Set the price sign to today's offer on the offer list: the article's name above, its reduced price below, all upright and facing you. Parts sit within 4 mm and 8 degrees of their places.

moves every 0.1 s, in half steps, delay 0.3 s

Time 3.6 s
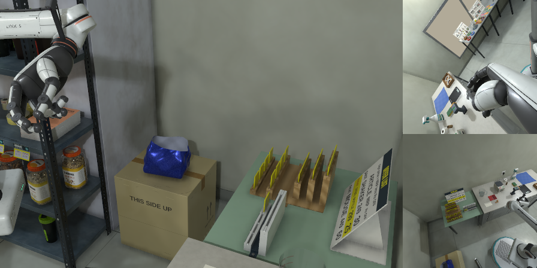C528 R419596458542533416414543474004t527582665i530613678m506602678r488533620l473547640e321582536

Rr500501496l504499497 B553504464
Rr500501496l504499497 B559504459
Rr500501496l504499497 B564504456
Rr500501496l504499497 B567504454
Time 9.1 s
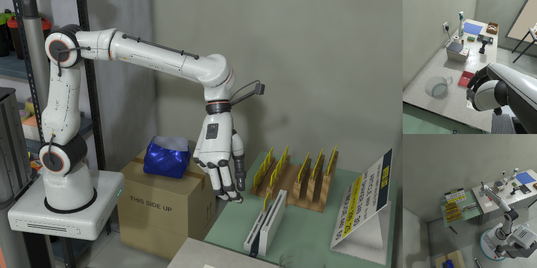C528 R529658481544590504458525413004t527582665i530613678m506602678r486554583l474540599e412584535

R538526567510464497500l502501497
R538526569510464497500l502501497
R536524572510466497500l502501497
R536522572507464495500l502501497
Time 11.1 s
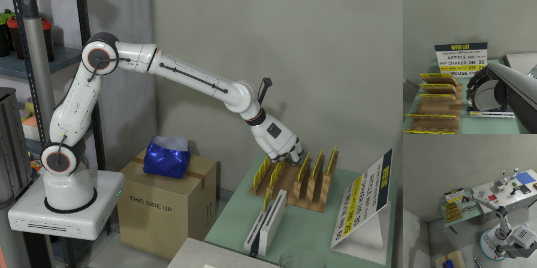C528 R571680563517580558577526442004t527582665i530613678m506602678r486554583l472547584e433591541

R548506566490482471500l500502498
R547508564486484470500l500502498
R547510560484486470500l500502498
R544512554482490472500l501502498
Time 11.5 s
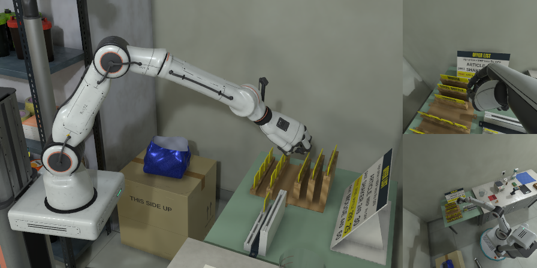C528 R581681579521580557590507457004t527582665i530613678m506602678r486554583l471549582e440595544

R541514547482494474500l500502498
R536514541483496476500l500502498
R529512532483498480500
R522512525484500486500
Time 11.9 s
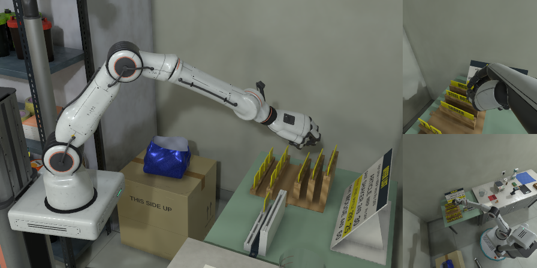C528 R591684590529581551594487467004t527582665i530613678m506602678r486554583l470552580e447600549

R519512518484504488500
R517516518482504490500
R517520518481502491500
R514522516481502491500
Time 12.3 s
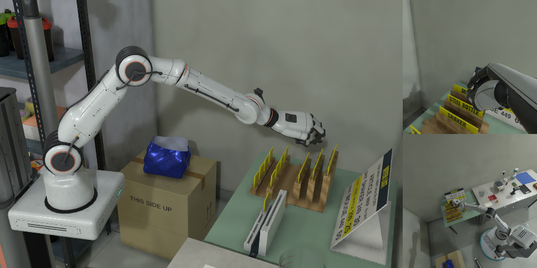C528 R599688598540582540591468474004t527582665i530613678m506602678r486554583l470554577e452605554

R510520511485502494500
R505512507489502495500
R500508502492502497500
R498506502495502497500
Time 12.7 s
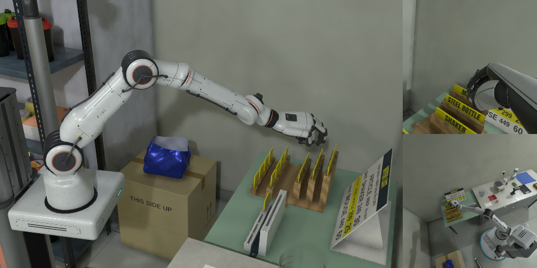C528 R604693601546584527588458478004t527582665i530613678m506602678r486554583l470554577e455610559

R498500500498500498500
hold
hold
hold
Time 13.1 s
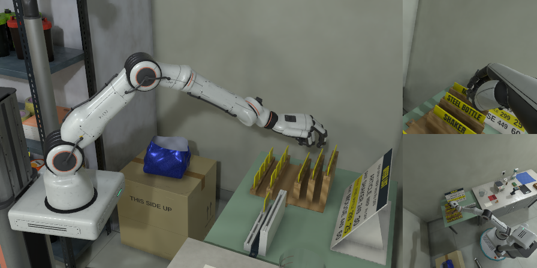C528 R605696602549585521587455479004t527582665i530613678m506602678r486554583l470554577e457612561

hold
hold
R495494497
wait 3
R506516497
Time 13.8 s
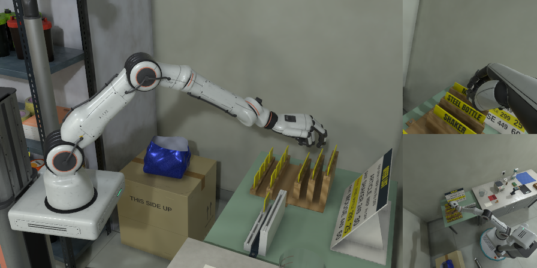C528 R605696602549585521587455480004t527582665i530613678m506602678r486554583l470554577e456612561

R511534494
R517552494500502500500
R519554493
R511552494
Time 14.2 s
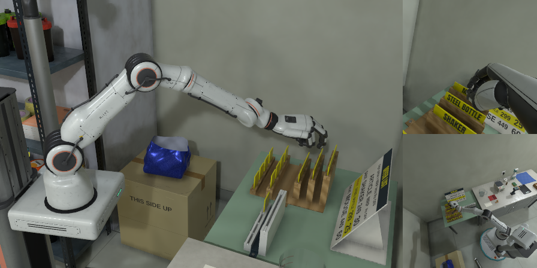C528 R605698602548585521587455480004t527582665i530613678m506602678r486554583l470554577e457612561

R503542495502500498500
R499534496
R501530496
R505518495
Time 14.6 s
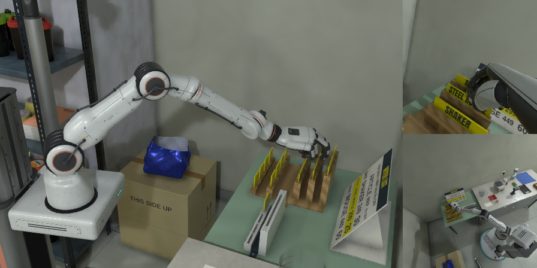C528 R609709601548585520587455479004t527582665i530613678m506602678r486554583l470554577e463620562

R505508495
R501500496
hold
hold
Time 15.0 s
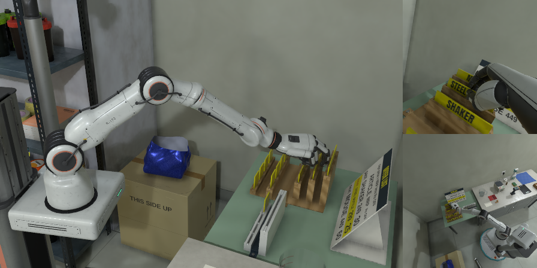C528 R610716601549585521587455479004t527582665i530613678m506602678r486554583l470554577e465624563

Ri501495501m499495501
hold
Rt500501499i500495501m499495501
Ri500494500m500495501
Ri499493500m500495501
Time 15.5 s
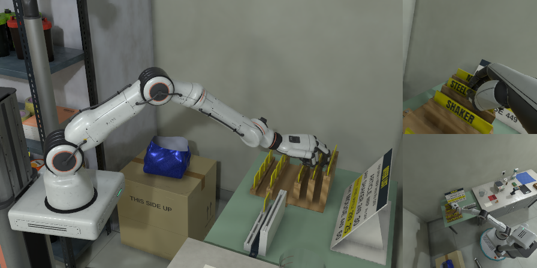C528 R611716600549585521587455479004t527582665i530613678m506602678r486554583l470554577e466624562

Rt499501500i500493500m501494500
Ri500494500m501493499
Rt499501501i500493500m501492499
Ri499493499m500492498
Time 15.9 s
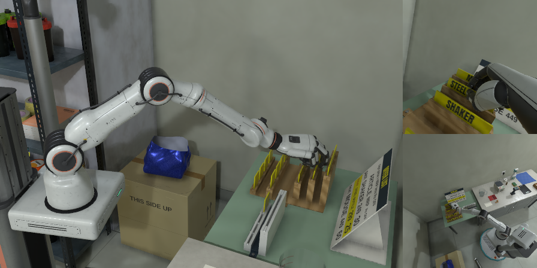C528 R611716600549585521587455479000t527582664i531604679m505594680r486554583l470554577e466624562

hold
Rt498501500i500494499
hold
hold
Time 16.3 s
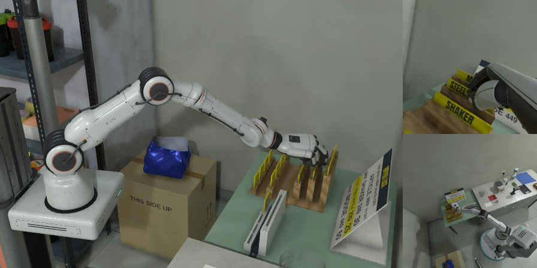C528 R611716600549585521587455479000t527581666i530601680m505590681r486554583l470554577e466624562

R496490499
R496478499
R498466498
R495460495
R488454486500500498500
R475452469497500496500
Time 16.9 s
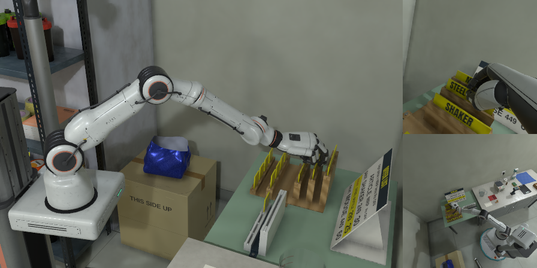C528 R611713600549585521587455479000t526580667i530600679m505590681r486554583l470554577e465623562

R456468448497500494500
R439488428495500493500
R430502417497500492500
R430502417497500494500
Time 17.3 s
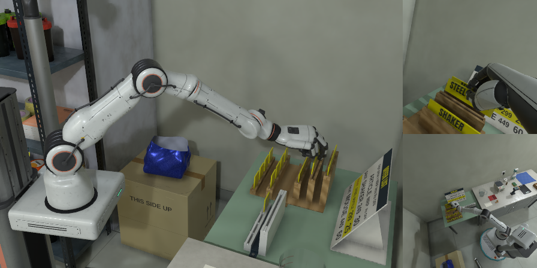C528 R607704596551584520586453479000t527580667i530600679m505590681r486554583l470554577e461617560

R430502415497500496500
R430500415
R427500413500502502500
R430498415501502504500
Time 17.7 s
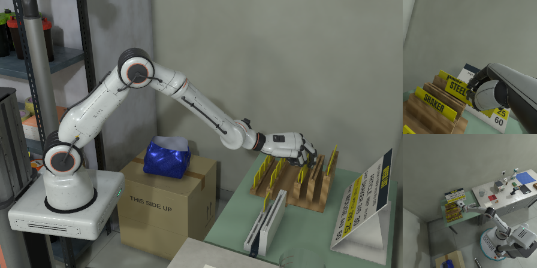C528 R593704579556581517582447481000t527580667i530600679m505589681r486554583l470554577e453606553

R432498415501500506500
R431498413503500508500
R432498415503500508500
R434498418501500508500
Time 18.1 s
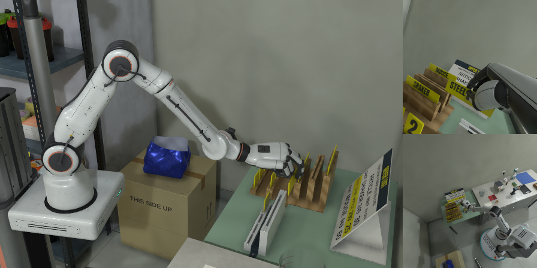C528 R580704563557581516582447480000t527580667i530600679m505589681r486554583l470554577e444598546

R441504427501502506500
R452514442
R469526464501500504500
R485530482
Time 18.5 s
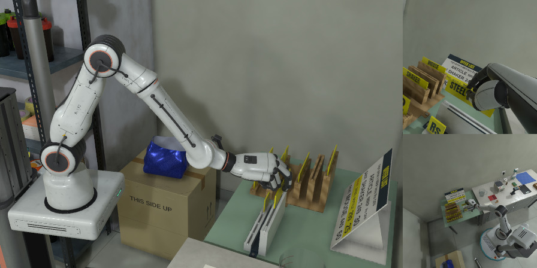C528 R564704543553583517584451479000t526580667i530600679m505589681r486554583l470554577e434592538

R495524493
R498512498
hold
hold
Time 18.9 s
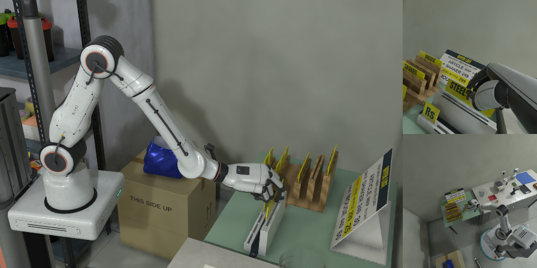C528 R559709536552584518585452479000t526580667i530600679m505589681r486554583l470554577e433592535

hold
R497500496496498499500
R499502494494498499500
R499506496
R500508498
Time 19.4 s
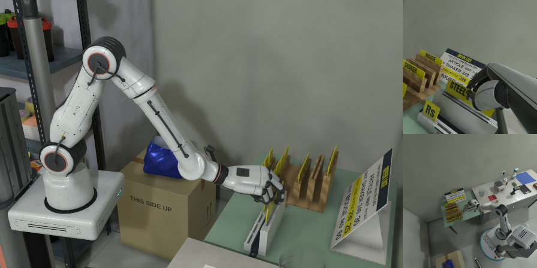C528 R559710536551584518585452479000t526580667i530600679m505589681r486554583l470554577e435592535

R498512500
R498510500
R498506502
R499502504
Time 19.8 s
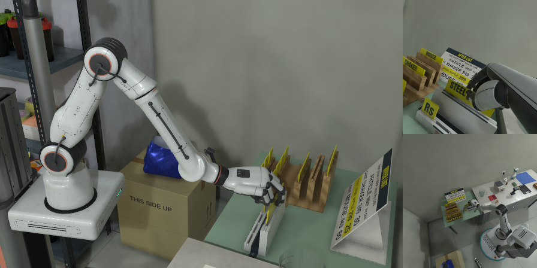C528 R559712535551584516585452481000t526580667i530600679m505589681r486554583l470554577e436593534

R498504502502498498500
R498506498504498497500
R495510497506500497500
R495510497
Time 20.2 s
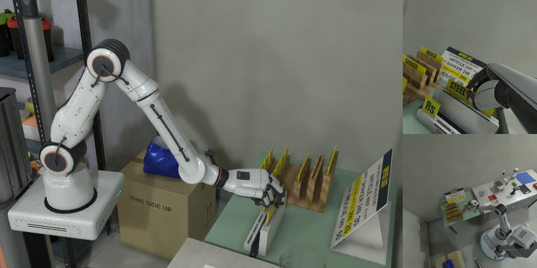C528 R560714536551584516585451481000t526580667i530600679m505589681r486554583l470554577e438594534

R495510497504500497500
R496508499
R496504499
hold
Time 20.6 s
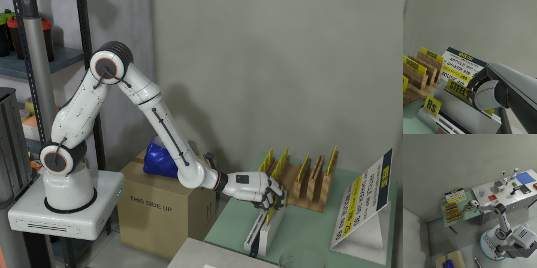C528 R559716536553583518585451480000t526580667i530600679m505589681r486554583l470554577e440595533

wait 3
R498500500
hold
hold
Rt501503496i500508500m500505499
Rt500504495i499508500
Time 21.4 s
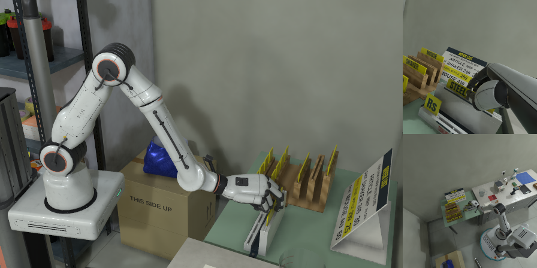C528 R559717536553582519584450480000t527580667i530600679m505589681r486554583l470554577e441596533

R498498500i499508500m501505499
Rt500502498i500508500m501507500
Rt500500501i501504500m500507501
Rt500499502i501501500m499503501
Rm499499501
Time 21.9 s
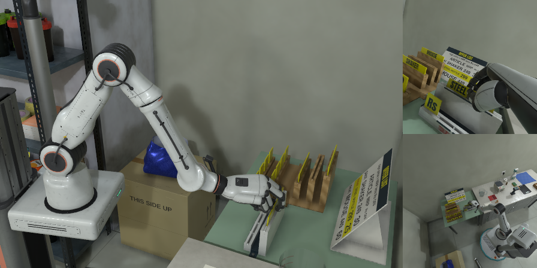C528 R559718536553582519584450480000t527583663i530608679m505595680r486554583l470554577e441596533

Ri500499500
hold
hold
R492492501
R488482504
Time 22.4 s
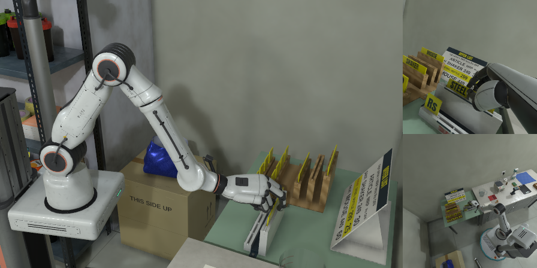C528 R559718536553582519584450480001t527583665i531611680m505599681r486554583l470554577e441596533

R490466503m500501499
R497452505i500501499m501503498
R499446522m501504499
R502448546500500502500i499502499m501502498
R508470572
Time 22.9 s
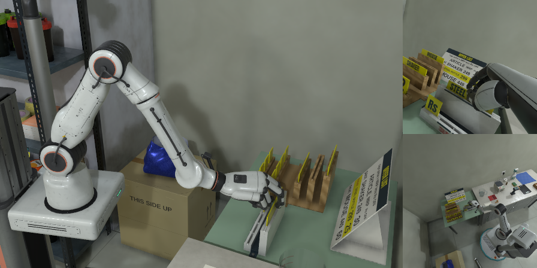C528 R558715536553582519584450479001t527583665i531611680m505599681r486554583l470554577e438594534

R512496589502500502500
R514510599
R514510599
R512508599502498502500
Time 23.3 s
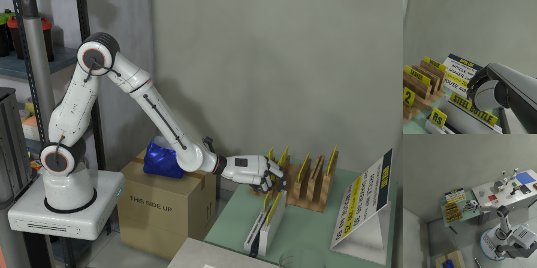C528 R559704546553583520585451479004t527583664i530613678m506602678r486554583l470554577e431590538

R512508597
R512508597502500502500
R511512595
R510522585502500500500
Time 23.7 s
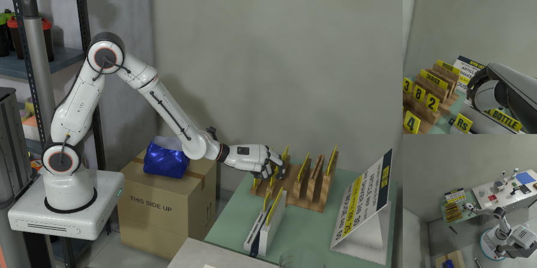C528 R562707567551583521585453478004t527583665i530613678m506602678r486554583l470554577e434592546

R507534568502498500500
R503544536
R500548512
R498544498
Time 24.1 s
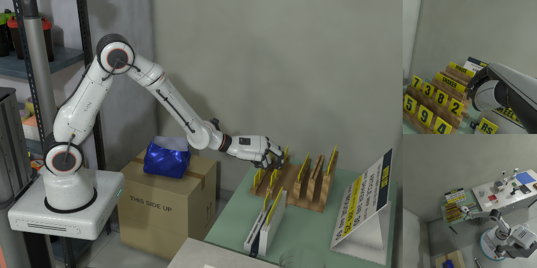C528 R565711588550584522586454477004t527583665i530613678m506602678r486554583l470554577e439596555

R498536498
R499530496
R501526496
R503516495
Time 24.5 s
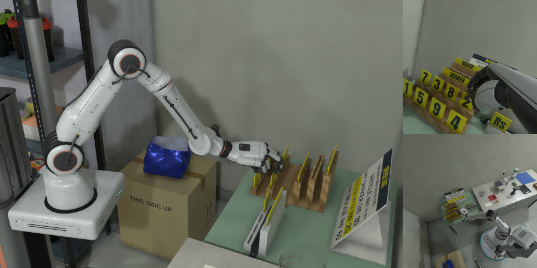C528 R566721593550584522586454478004t527583665i530613678m506602678r486554583l470554577e446602559

R503508495
R501500496
hold
hold
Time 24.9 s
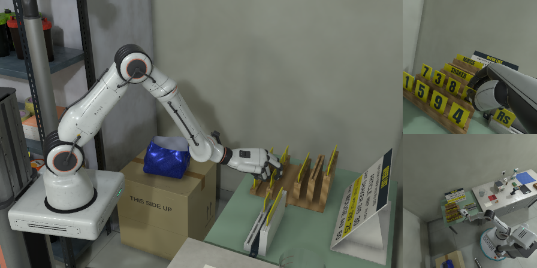C528 R566727593550583523586454478004t527583665i530613678m506602678r486554583l470554577e450606560

hold
Ri500491500m500494501
Ri501494501m499495501
Ri501494501m499495501
Ri501494500m499495501
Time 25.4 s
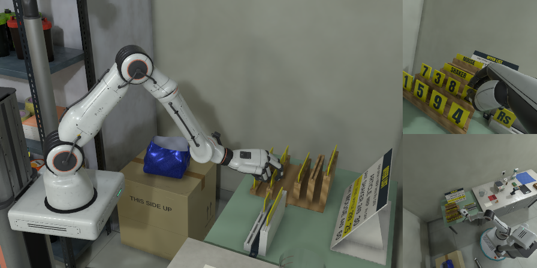C528 R567727593550583523586454478004t527583665i530613678m506602678r486554583l470554577e451606560

Ri500492500m500495501
Ri500492499m500494500
Ri499492499m501494500
Ri499492499m501494500
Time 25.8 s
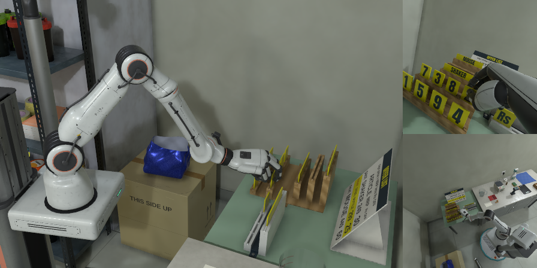C528 R567727593550583523586454478000t527582665i531604679m505595680r486554583l470554577e451606560

R498500498m501493499
Rm500493498
Rt500504499
hold
R498500498
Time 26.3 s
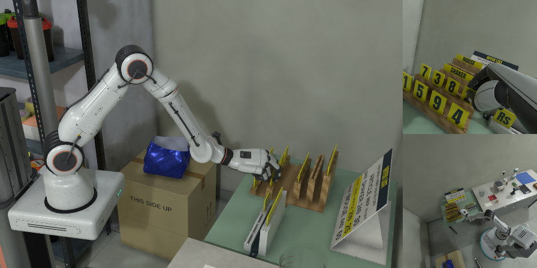C528 R567727593551583523586454478000t527581666i530600679m506591681r486554583l470554577e451606560

R498490498
R498478498
R498466498
R496460499
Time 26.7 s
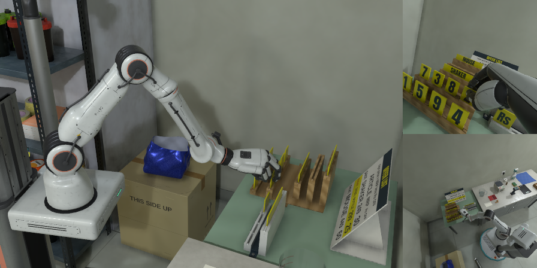C528 R567727593551583523586454478000t527581666i530600679m505590681r486554583l470554577e451606560

R496448499
R497432496
R494422485
R485420468
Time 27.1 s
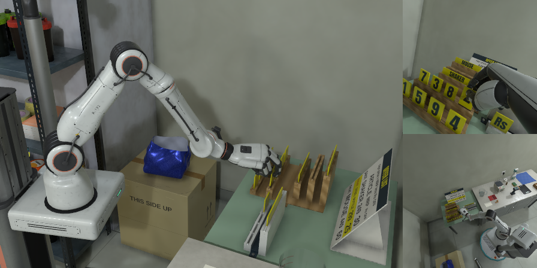C528 R567720593550583523586454478000t527581666i530600679m505590681r486554583l470554577e447603559

R472444441500502498500
R458478419497502496500
R452502406497500496500
R452508402497500496500
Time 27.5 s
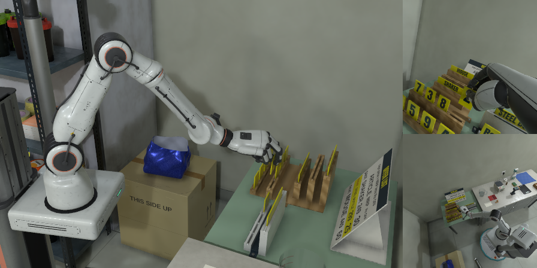C528 R565704588551583522586454478000t527581666i530600679m505590681r486554583l470554577e437595554

R452510402497502496500
R454512401497502496500
R459524409497500496500
R467538422
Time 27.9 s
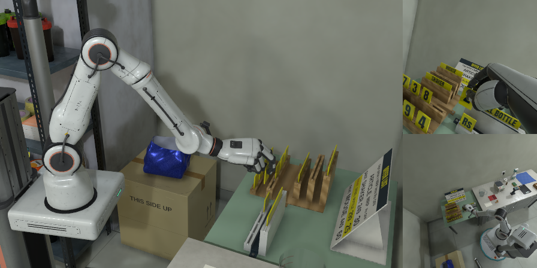C528 R555704568554582520584450478000t527581666i530600679m505590681r486554583l470554577e429590547

R485558448500502498500
R500568474
R507566489
R505550495
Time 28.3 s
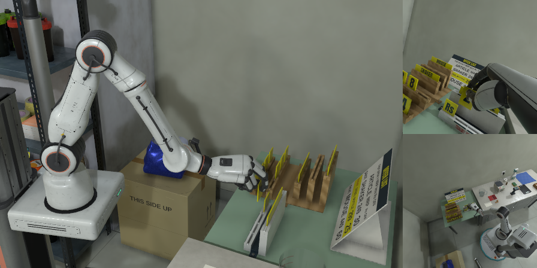C528 R548709551556581519583448479000t527581666i530600679m505590681r486554583l470554577e429589540

R504534497
R502520498
R500510500
hold
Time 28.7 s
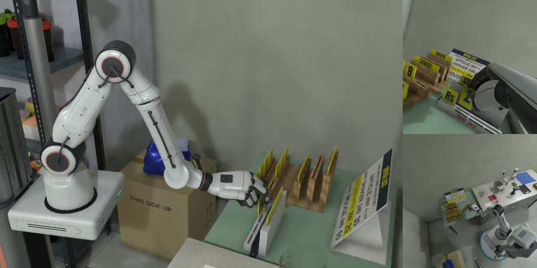C528 R550722547556581519582448478000t527581666i530600679m505590681r486554583l470554577e442596539

hold
R496498499
hold
hold
R500502498500498498500
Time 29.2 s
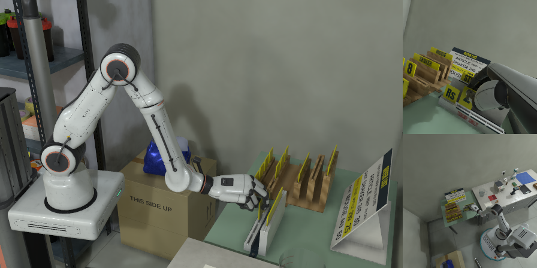C528 R550725547556581518582448478000t527581666i530600679m505590681r486554583l470554577e445598539

R499506496
R499508496502498498500
R500506498
R498508498500500500500
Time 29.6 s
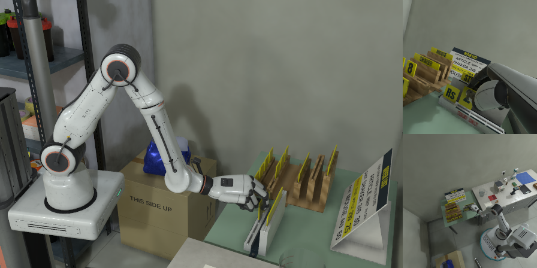C528 R550726547557580519582447479000t527581666i530600679m505590681r486554583l470554577e445599538

R498506498
R498508498
R498508498
R498510500
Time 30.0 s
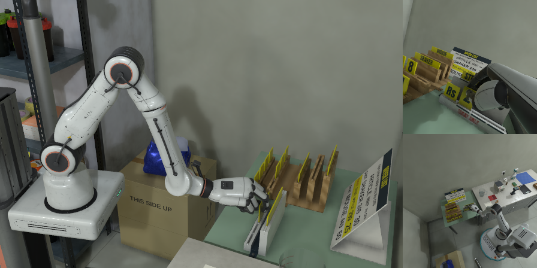C528 R550728547557580519582447479000t527581666i530600679m505590681r486554583l470554577e447600538

R500510500502500502500
R502510498503500504500
R499508496503500504500
R498504498t500502498
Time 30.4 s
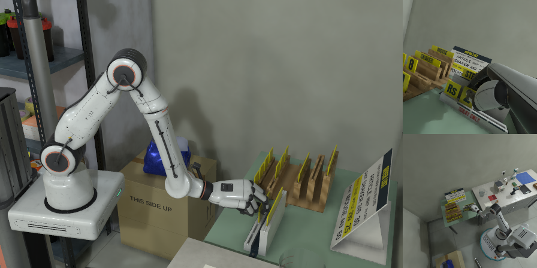C528 R550730547557580519582447479000t527581666i530600679m505590681r486554583l470554577e449602538

R498502500500500502500t499502498
hold
Rt498503498
Rt498504498i500508500m500506500
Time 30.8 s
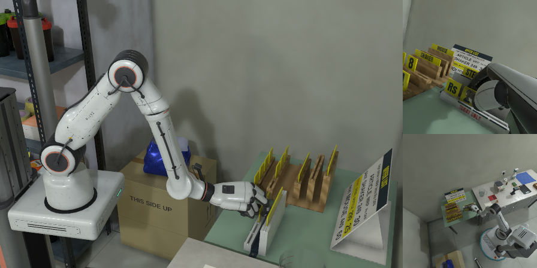C528 R551732547555581521583449478000t527580666i530600679m505590681r486554583l470554577e450603537

Rt497505498m500505499
Rt498506498i499508500m500505499
Rt500505499i499509500m501506499
R498496498t502502500m501507500
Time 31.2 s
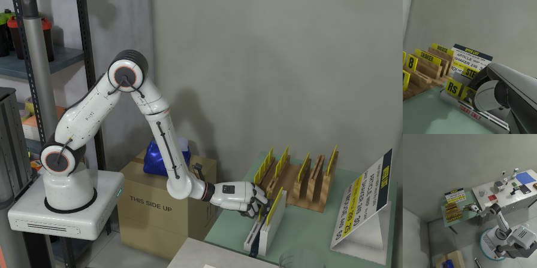C528 R551732547554581521584450478000t526582665i530604679m505593681r486554583l470554577e450602537

Rt503498502i501502500m500506501
Rt504494503i501497500m499501502
Rt503492503m498498501
Rt500498499m498496501
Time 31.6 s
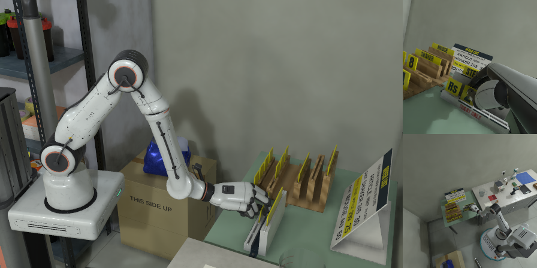C528 R551732547554581521584450478000t525585665i529614679m506599680r486554583l470554577e450603537

Rt498502498m498497501
Rm500500501
Rt499502499i500501500m501504499
Ri500501499m502505499
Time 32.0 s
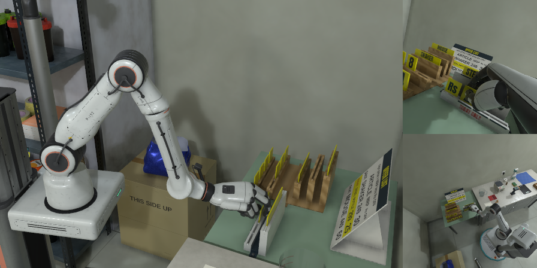C528 R551732547554581520584450478004t529579667i530611679m504597681r486554583l470554577e450602537

Rm502505499
R494490503m502505499
R490482503i500501500m502505499
R490464503m501505499
R494446501m499501498
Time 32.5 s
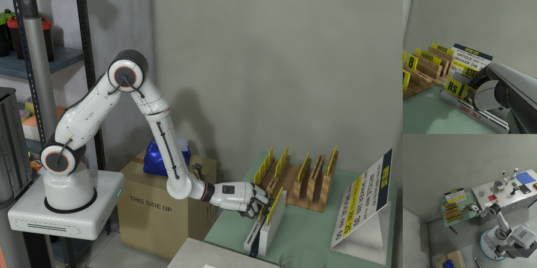C528 R551732547554581520584450478002t527582665i530612679m505599680r486554583l470554577e450602537

R498430502m499499499
R501424510
R513436539
R526458567
